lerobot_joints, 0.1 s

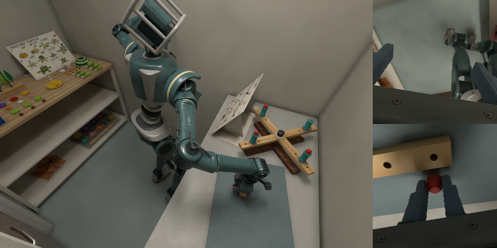R joints 98 131 -118 97 -93 83 17, 61 -594 39, -16 20 -97, -75 -66 -1, 21. L joints 157 84 -121 125 -64 115 -136, 284 362 351, 1 1 -100, -1 -100 -1, 110. Torso joints 431. Base. Camera -358 -762 865, 43 56 -71, 79 -61 0
{"right_j1.pos": 98.1, "right_j2.pos": 130.7, "right_j3.pos": -118.1, "right_j4.pos": 97.0, "right_j5.pos": -93.1, "right_j6.pos": 83.0, "right_j7.pos": 16.6, "right_grip.pos": 19, "left_j1.pos": 156.5, "left_j2.pos": 84.5, "left_j3.pos": -121.3, "left_j4.pos": 124.7, "left_j5.pos": -64.5, "left_j6.pos": 114.8, "left_j7.pos": -136.4, "left_grip.pos": 100, "t1.pos": 430.9, "forward.pos": 0.0, "left.pos": 0.0, "turn_left.pos": 0.0}

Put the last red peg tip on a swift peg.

{"right_j1.pos": 97.0, "right_j2.pos": 130.6, "right_j3.pos": -112.8, "right_j4.pos": 97.1, "right_j5.pos": -92.9, "right_j6.pos": 87.8, "right_j7.pos": 12.3, "right_grip.pos": 11, "left_j1.pos": 156.4, "left_j2.pos": 84.5, "left_j3.pos": -121.4, "left_j4.pos": 124.8, "left_j5.pos": -64.6, "left_j6.pos": 114.6, "left_j7.pos": -136.3, "left_grip.pos": 100, "t1.pos": 431.9, "forward.pos": 0.0, "left.pos": 0.1, "turn_left.pos": 0.0}
